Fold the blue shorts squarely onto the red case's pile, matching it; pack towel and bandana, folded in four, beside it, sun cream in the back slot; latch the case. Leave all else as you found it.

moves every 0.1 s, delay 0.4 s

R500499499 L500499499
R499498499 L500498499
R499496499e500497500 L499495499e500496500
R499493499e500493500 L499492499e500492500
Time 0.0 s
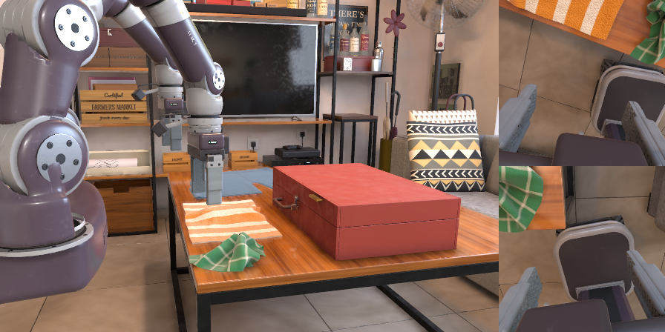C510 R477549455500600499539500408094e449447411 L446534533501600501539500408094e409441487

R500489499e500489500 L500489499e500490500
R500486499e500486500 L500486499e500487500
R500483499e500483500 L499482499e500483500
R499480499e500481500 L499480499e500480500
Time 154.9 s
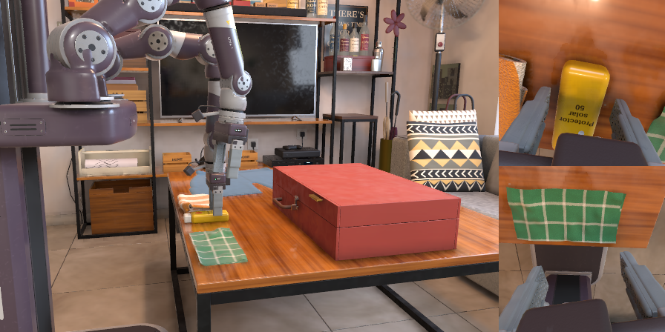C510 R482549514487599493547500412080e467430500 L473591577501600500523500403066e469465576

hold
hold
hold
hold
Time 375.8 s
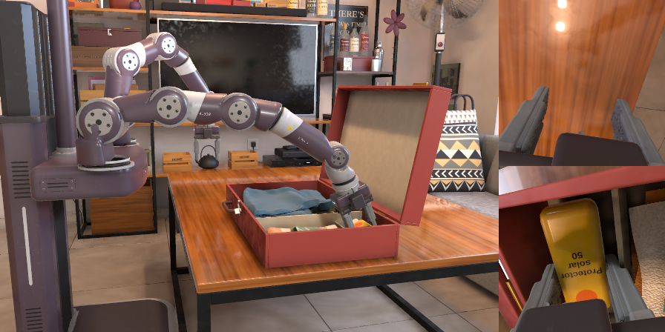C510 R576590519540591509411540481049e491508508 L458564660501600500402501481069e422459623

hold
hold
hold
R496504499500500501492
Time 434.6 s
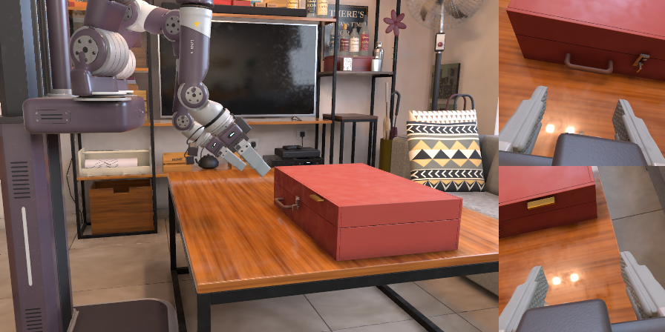C510 R505542494565574515521501402080e462430487 L492554583576563516521500402073e447449574

L491489512500499503500
hold
L499499501
hold
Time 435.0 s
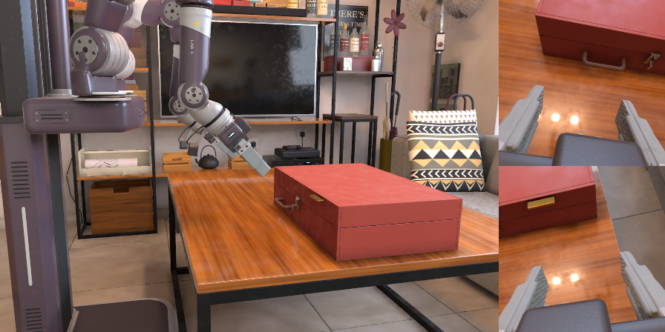C510 R505542494565574515521501402080e462430487 L485546592571569515521500402080e443438584

hold
hold
hold
hold
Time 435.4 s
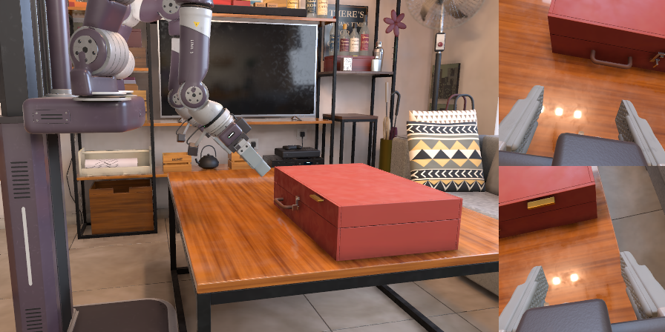C510 R505542494565574515521501402080e462430487 L483544595569571515522500402080e441434587

hold
hold
hold
hold
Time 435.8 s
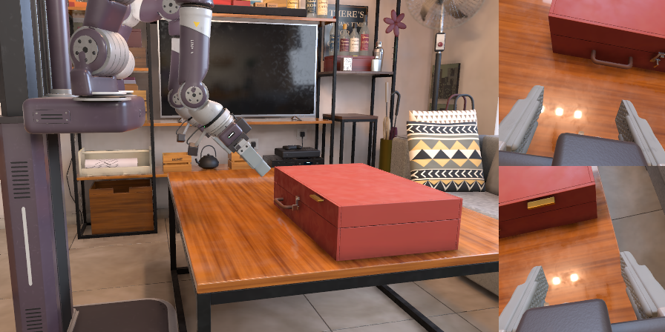C510 R505542494565574515521501402080e462430487 L483544595569571515522500402080e441434587

hold
hold
hold
hold
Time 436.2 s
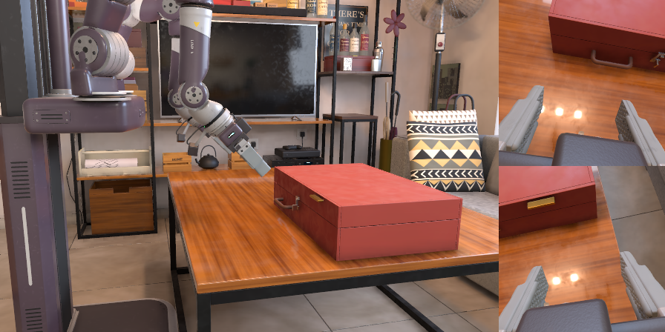C510 R505542494565574515521501402080e462430487 L483544595569571515522500402080e441434587

done
